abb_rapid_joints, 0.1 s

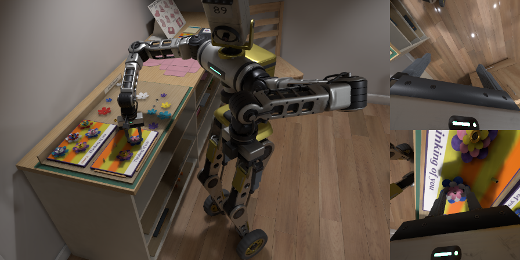R joints 79 49 -102 103 -103 72 -16, 422 -219 52, 1 0 -100, 95 -31 1, 44. L joints 12 115 0 108 117 -95 16, 323 429 349, 0 0 -100, 0 100 0, 110. Torso joints 464. Base. Camera 690 855 949, -37 -68 -63, -86 51 -4
T_ROB_R: MoveAbsJ [78.7,49.3,-101.8,103.0,-102.6,71.9,-15.7], vmax, fine, tool0;
T_ROB_R: g_MoveTo 44.4;
T_ROB_L: MoveAbsJ [12.1,115.0,0.4,107.8,117.4,-94.5,16.4], vmax, fine, tool0;
T_ROB_L: g_MoveTo 110.0;
Set_torso [464.5];
Set_base [0.0,0.0,0.0];

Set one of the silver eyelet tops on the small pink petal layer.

T_ROB_R: MoveAbsJ [79.3,49.7,-101.5,103.6,-102.1,72.6,-15.6], vmax, fine, tool0;
T_ROB_L: MoveAbsJ [12.2,115.0,0.4,107.8,117.4,-94.5,16.4], vmax, fine, tool0;
Set_base [-0.1,0.0,0.0];
